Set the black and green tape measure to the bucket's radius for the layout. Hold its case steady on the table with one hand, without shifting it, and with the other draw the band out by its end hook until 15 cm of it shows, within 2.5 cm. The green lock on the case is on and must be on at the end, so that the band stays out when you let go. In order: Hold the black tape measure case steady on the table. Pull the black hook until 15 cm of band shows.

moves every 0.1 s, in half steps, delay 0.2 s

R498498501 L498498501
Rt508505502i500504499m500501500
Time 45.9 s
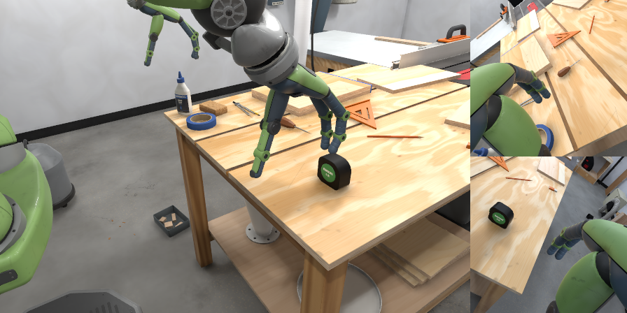C529 R517560355500600500587500550118t515472641i523610644m506610644e410468323 L451548477500600500413500450118t515527641i523390644m506390644e337464479

Rt539529504i501518494m500510500
Rt568568490i502530487m499534495 L496498500
R496496500t564602465i503543473m498543490
Rt518614445m498547478
Rt480585453m499528482
Rt476541477i501507493m500512489
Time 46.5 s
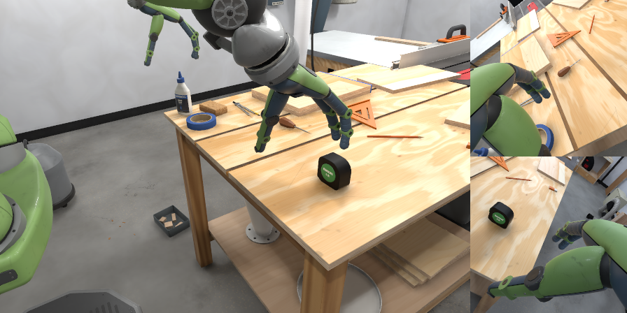C529 R517560355500600500587500550092t585536632i525642630m505643640e410468323 L451547477500600500413500450118t515527641i523390644m506390644e337464479

Rt487510496i501501499m500499500
Rt494496509i502491509m500467520
Rt488487516i502474522m500395517
Rt477481518i502467524m501367464
Rt471483511i502475516m501402428
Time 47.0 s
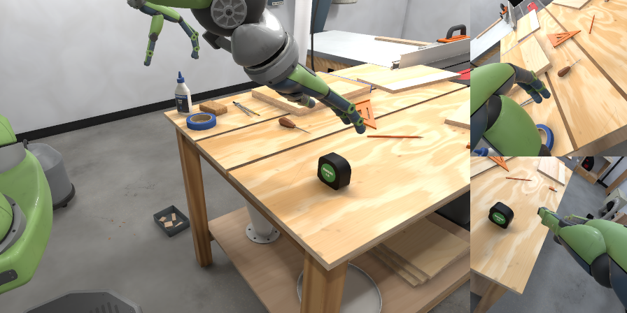C529 R517560355500600500587500550029t569616590i528658617m504661629e410468323 L451547477500600500413500450118t515527641i523390644m506390644e337464479

Rt479487506
Rt488494500i500491504
Rt496495502m500500491
Rm500502493
Rt499498501i500498501 Lt508495502i500496499m500499500
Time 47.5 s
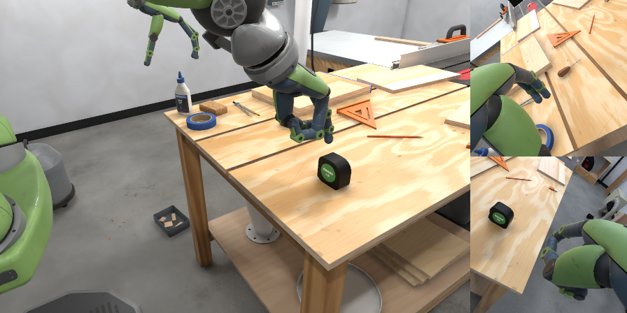C529 R517560355500600500587500550000t537594607i530624641m505528575e410468323 L451547477500600500413500450118t515527641i523390644m506390644e337464479

Lt539471504i501482494m500490500
Lt568432490i502470487m499465495
Lt564398465i503457473m498457490
Lt518387445m498453478
Lt480415453m499473482
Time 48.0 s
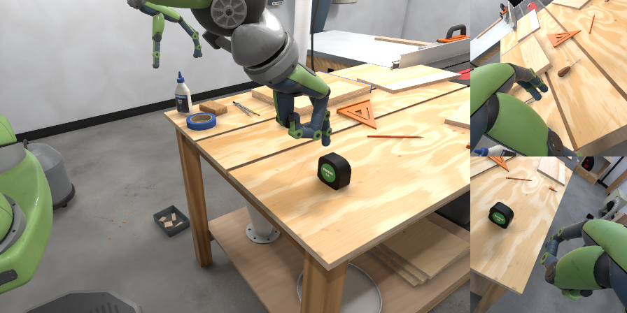C529 R517560355500600500587500550000t535591608i530619644m505530568e410468323 L451547477500600500413500450111t556500644i524372638m506375644e337464479

Lt476459477i501493493m500488489
Lt485488496i501499499m500501500
Lt494504509i502509509m500540524
Lt487513516i502526522m500610514
Lt477519518i502533524m501633458
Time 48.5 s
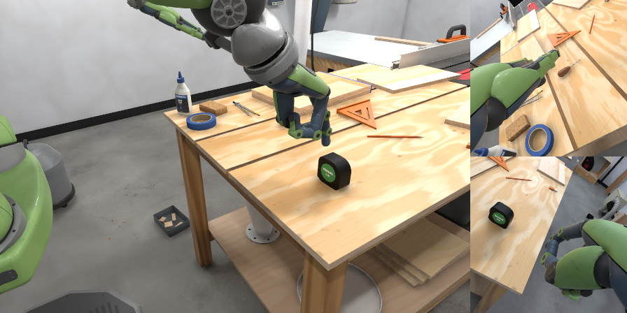C529 R517560355500600500587500550000t535591608i530619644m505530568e410468323 L451547477500600500413500450033t570383587i527339614m504331623e337464479

Lt470519512i502525516m501591422
Lt477513504i501511506m501529434
Lt489512502i501504502
Lt498512498m500499493
Lt498512495i501508504
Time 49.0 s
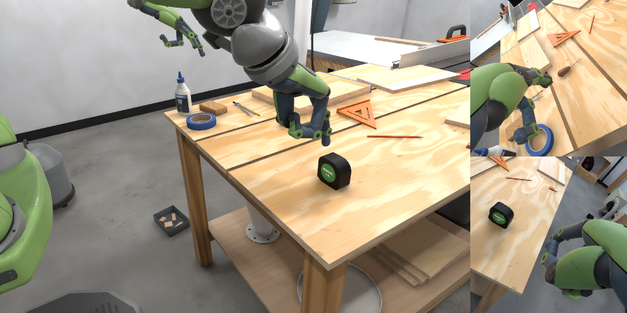C529 R517560355500600500587500550000t535591608i530619644m505530568e410468323 L451547477500600500413500450000t540395610i528371639m505471575e337464479

R500500504 L501504497502504499500t498510498
R503500510500498500500 L506510495505508497500t498505500
R509504522500496500500 L520526486513516495500
R517506534500494500500 L535540476520524495500i500501500
R522510543500494500500 L548552467524530495500
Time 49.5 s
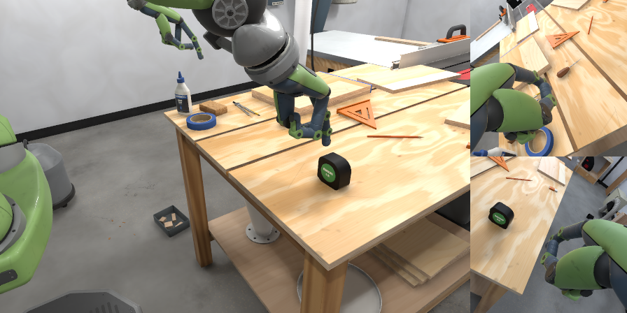C529 R517560356500600500586500550000t535591608i530619644m505530568e410469323 L452548476500600501412501452000t535407609i529380644m505470568e338464479

R523512546500492500500 L553556467526534494500
R524514548500492500500 L554556469526534494500
R522516547498492501500 L553556471526534494500
R523516546498494501500 L554556470525534492500
R522518545500492500500 L557558471525534492500
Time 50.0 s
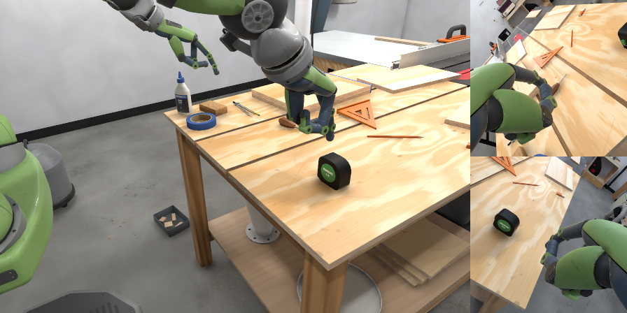C529 R522563365499600500584501555000t535591608i530619644m505530568e418471326 L463560471506598519404511474000t535409609i529381644m505470568e350466474

R523518546500492500500 L558556473525534492500
R521520546499492498500 L560556477525532492500
R521522546499494498500 L561556478525532492500
R520524544500492500500 L561556478525534492500
R522526543500492500500 L563556479525534492500
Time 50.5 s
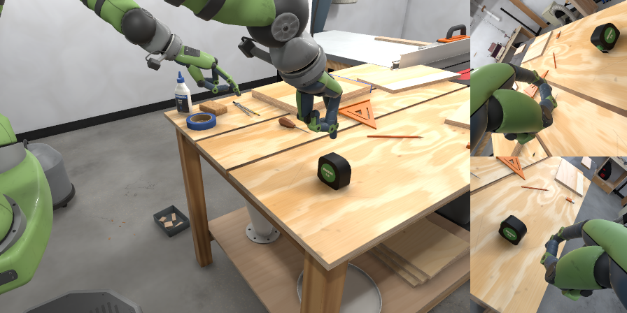C529 R528568376498600499580502560000t535591608i530619644m505530568e427475330 L478573465519592536402518504000t535409609i529381644m505470568e366472467

R522526543500492500500 L564556481527534491500
R520528544500494500500 L565558483528534493500
R519528542500494500500 L564558486526534494500
R521528541500492500500 L567558486525534492500
R521530541500492500500 L568558488525534492500
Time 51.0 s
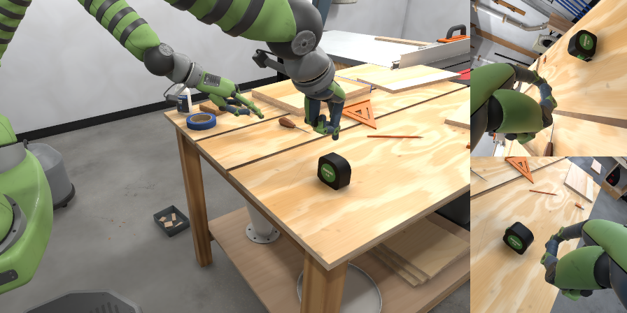C529 R534575386498600499576502565000t535591608i530619644m505530568e436480335 L495586461534581547408519534000t535409609i529381644m505470568e382483466

R520532539500492500500 L567558491525534492500
R517534538500492500500 L568558493525534492500
R517532534500492500500 L565556496525534492500e553586538
R516528532500494500500 L561552501525534492500e545592558
R511522526500494500500 L547540503521530494500e532586569
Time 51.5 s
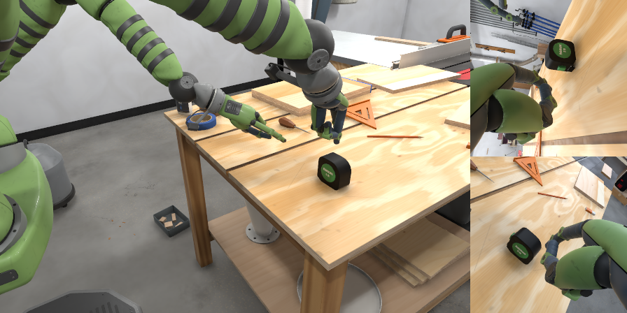C529 R539582395497600498572503569000t535591608i530619644m505530568e445487340 L512600459551569551422513561000t535409609i529381644m505470568e396500470

R507514519 L531526504515522495500e520572566
R502506508 L517510503509512496500e510548546
R499502503 Le505526527
hold
hold
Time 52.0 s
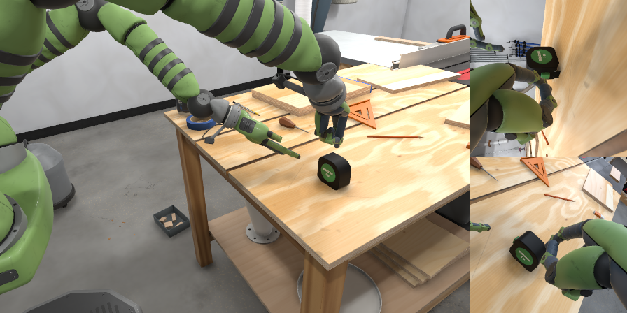C529 R542588401497600498569503572000t535591608i530619644m505530568e450492343 L524609459564559550436505577000t535409609i529381644m505470568e403516482

hold
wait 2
R496494502 L496496502
L495496503
R496494500
R496496500
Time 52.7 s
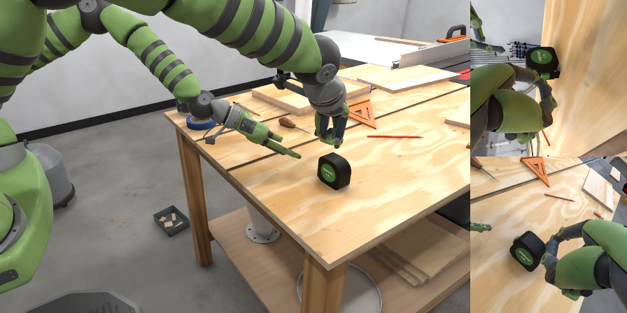C529 R542588401497600498569503572000t535591608i530619644m505530568e450492343 L524608459564558550436505577000t535409609i529381644m505470568e403517483

hold
hold
R496504520 L508504498e507518501
R497512539 L520514495500502500500e513536504
R499532561497500499500 L537526488e524560504
R500546567 L546530484e529572499
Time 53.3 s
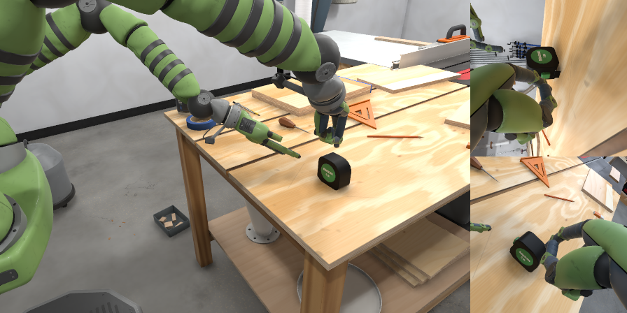C529 R542588401497600498569503572000t535591608i530619644m505530568e450492343 L524608459565558550436505577000t535409609i529381644m505470568e403518484

R498550550 L546528477500502500500e529572490
R498542528 L540524478
R497530508 L528514479
R495528503 L518506482
R495522498500502500500 L510500488
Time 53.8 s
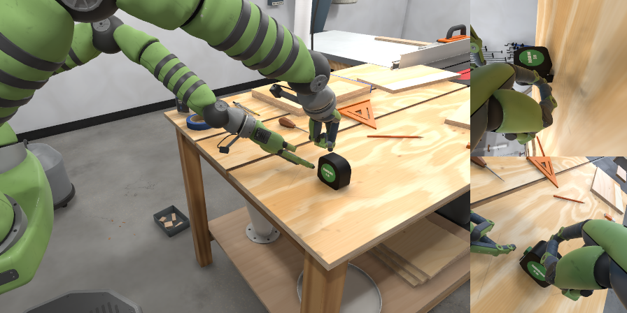C529 R542597413497600497569504572000t535591608i530619644m505530568e454497352 L534615455565559549437504578000t535409609i529381644m505470568e409531482

R492520497 L507498487
R492520497 L506496490
L506496490
L503488492
Ri499497502 L501482493i500497499
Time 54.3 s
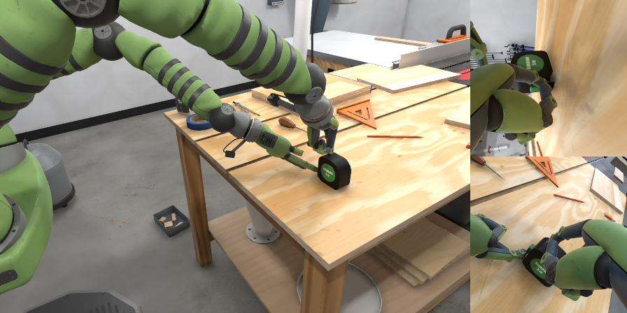C529 R542601413499600499570501571000t535591608i530621643m505530568e455498351 L537616451565558549438504578000t535409609i529382644m505470568e411534478

Ri499496502 L502474495i500495499
L499470494i500494498
L500474496497500499500i499493498
Ri500494502
Ri500493502 L500500500i498494497
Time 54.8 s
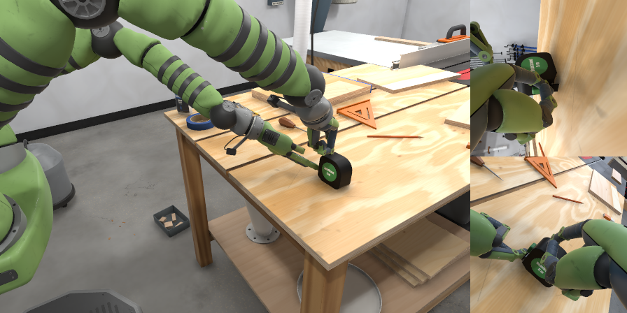C529 R542601413500600500570500571000t535591608i529622643m505530568e455498351 L538613450565558549438504578000t535409609i530385645m505470568e411532476

L500510500499500498500i498494497
Ri501493503 L498516501i498493497
L500518500
Ri501493503
L499508498i501494498
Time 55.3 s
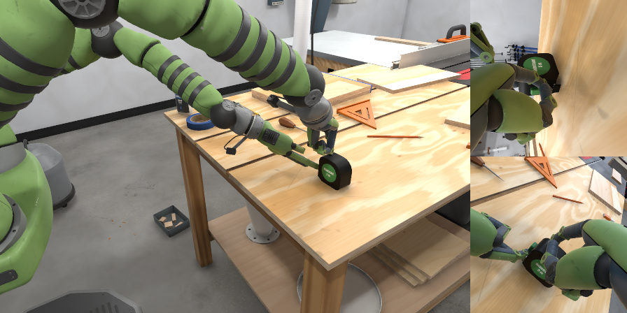C529 R542601413500600500570500571000t535591608i529620643m505530568e455498351 L538614450565559548438504578000t535409609i528382644m505470568e411533476

Li502494498
Li503494498
Ri500493502
R495512498 Li504494497
R496500500 L499500498i504494497
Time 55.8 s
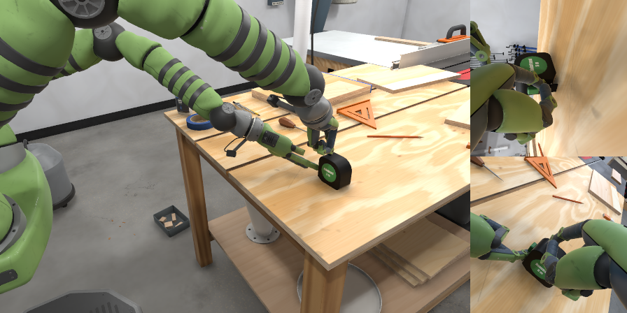C529 R542601414500600500570500571000t535591608i530620644m505530568e455498351 L538615451566558548438505578000t535409609i527381644m505470568e411535478

R496488502i500493502 L497498499i505494497
R495484507
R491484513
R488496517i500499501
R488508517i500504499 Li503498499
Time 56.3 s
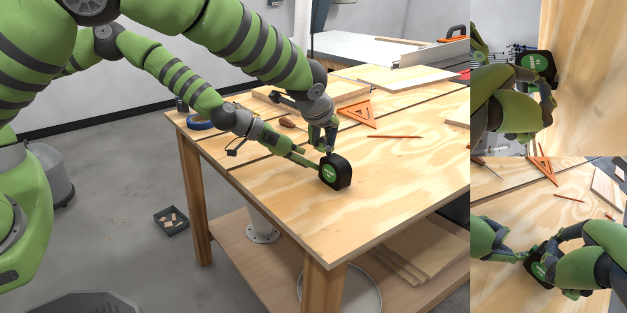C529 R542599414498600498570503571000t535591608i530613645m505530568e455497352 L539615451565559548438506578000t535409609i530378642m505470568e411534478

R490516512i500506498
R496514504 L494502501i503499500
R497510499 L492502506i502500500
L488502513i502501500
L481500525i502502501
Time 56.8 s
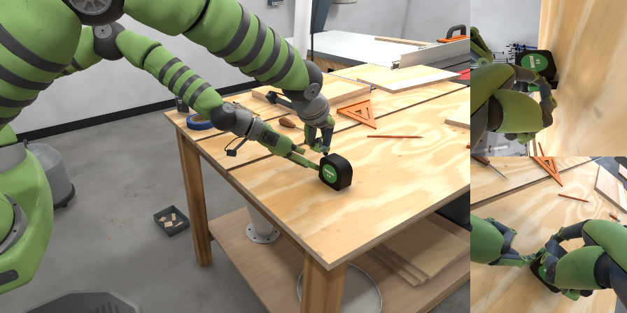C529 R541602416497600497570504571000t535591608i530619644m505530568e455498355 L538615451565559548438505578000t535409609i530377642m505470568e411534477

L472500539i502504502
R497498499 L465500556
L460502567i502504502e472506581
Ri499500501 L456500573i501504502e465518596
L455500579e458522599
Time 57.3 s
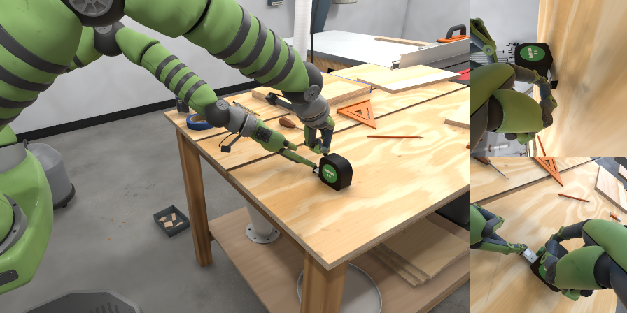C529 R540602416497600497570504571000t535591608i530619643m505530568e455498355 L533615458565559548438505578000t535409609i531376642m505470568e408533485

Ri498499501 L455500579e456526594
Ri498500500 L456500576i501506502e453528589
Ri498501499 L459500570e456526576
L464500563i501506502e460524563
R498500501i499499500 L472500547i501507502e471518544
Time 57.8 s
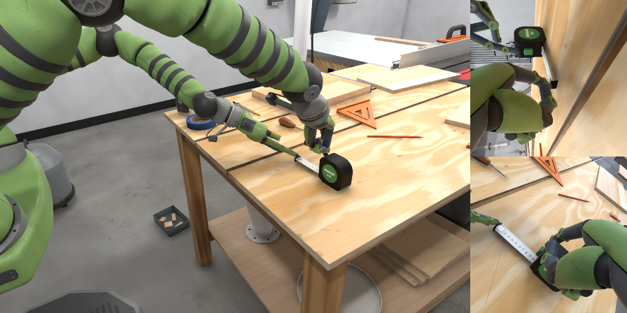C529 R540602416498600497570504572000t535591608i530620644m505530568e455498354 L524615475565559548438506578000t535409609i531377643m505470568e398537507

L481502534i500508502e482514527
R497502504 Li500509502e491510513
R498506505i499499501 Li500509502
R497510508
R497514508 Li500508502
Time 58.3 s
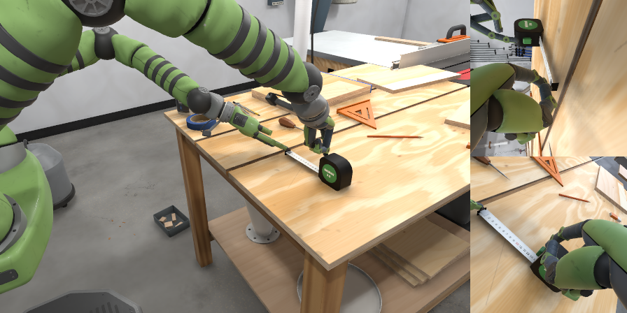C529 R540602417498600497570504572000t535591608i530619643m505530568e455498355 L519615483566559547438506578000t535409609i530381643m505470568e391542518

R496518506 Li500506502
R497522504i499499500
R496522502
R496524500
R496518500
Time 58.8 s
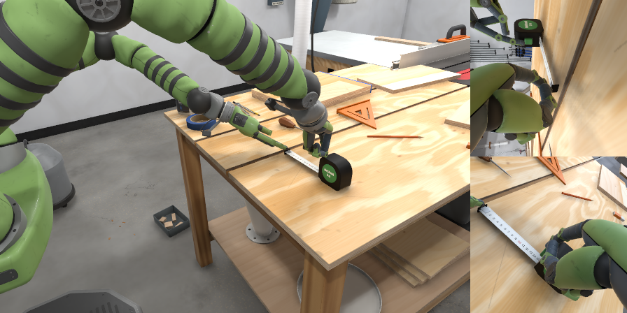C529 R540606418498600497570504571000t535591608i529619644m505530568e457500356 L519615483566559547438506578000t535409609i529383643m505470568e391542518

Li501505502
R497510499498500501500
Ri500498500 Li501506503
Li501505502
hold
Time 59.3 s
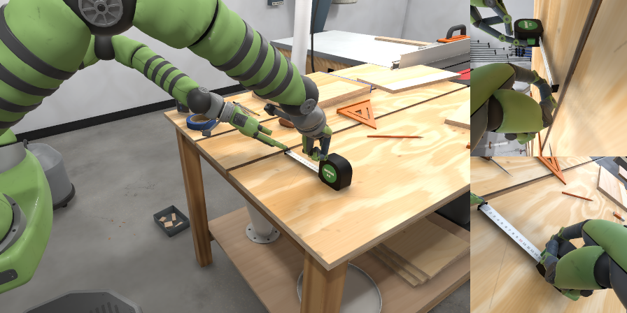C529 R540608418499600499570502571000t535591608i529619643m505530568e458501355 L519615483566559548438506578000t535409609i529383644m505470568e391542518

Ri500498501 Li502504501
R495506498i500499501 Li502503501
R493504499 L499498503
R491500500i500498501 L499494498i502503501
R490490503 L498484496i501503501
R490476507 L495474494i501502500
R489456505i501498501 L480466488i500501500
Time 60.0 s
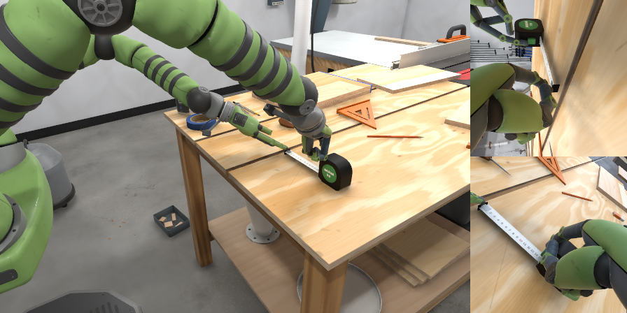C529 R540608418499600499570502571000t535591608i529619643m505530568e457500355 L519614483566559548438506578000t535409609i530383645m505470568e391542518

R488436499i501500500 L461462477i499497499
R483418484i500501500 L447452466i499496499
R477408471i500502500 L442438460
R472406454 L444426455
R469416439 L448424455
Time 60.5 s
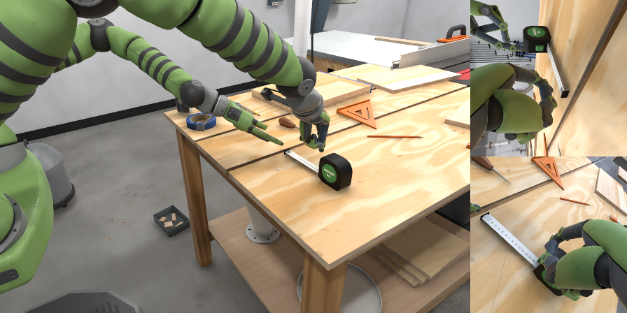C529 R538598418498600497570503571000t535591608i530618644m505530568e453494355 L514607479565559548438505578000t535409609i530383644m505470568e388534518

R470432432 L455428460
R472446436 L462434465
R477464451 L474450475
R484476468 L483468484
R491490482 L491484491
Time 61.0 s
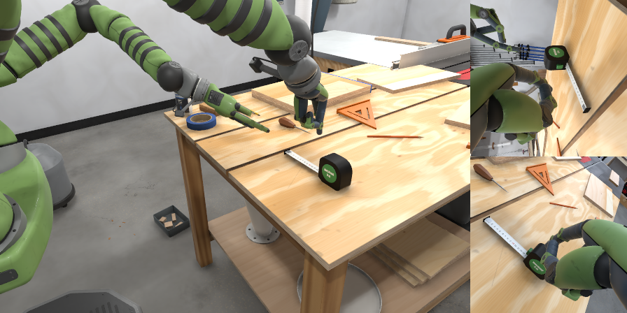C529 R532580405498600497570503571000t535591608i530619644m505530568e442483344 L503591469565558548438505578000t535409609i530382644m505470568e383519517

hold
hold
hold
hold
hold
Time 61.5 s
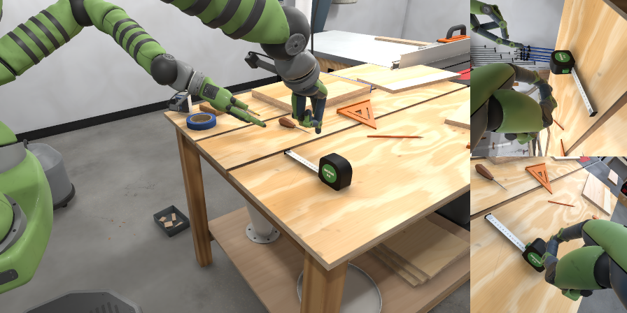C529 R530577400498600497570504571000t535591608i530619644m505530568e439481341 L501587466565559548438505578000t535409609i530382644m505470568e381516516

hold
hold
hold
hold
hold
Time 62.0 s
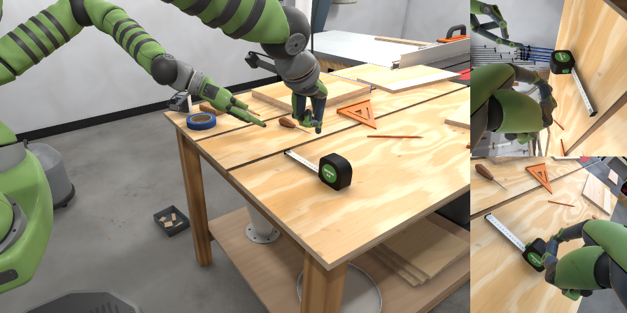C529 R530577400498600497570504571000t535591608i530619644m505530568e439481341 L501587466565559548438505578000t535409609i530382644m505470568e381516516

hold
hold
hold
hold
hold
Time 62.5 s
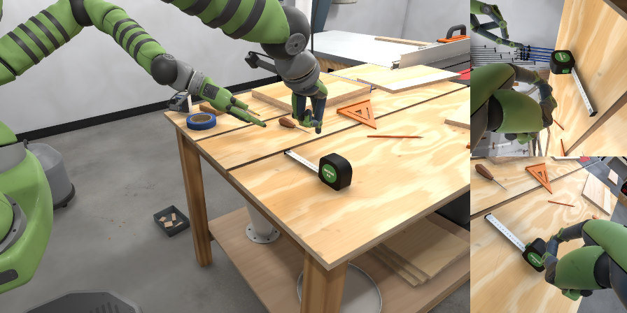C529 R530577400498600497570504571000t535591608i530619644m505530568e439481341 L501587466565559548438505578000t535409609i530382644m505470568e381516516

done
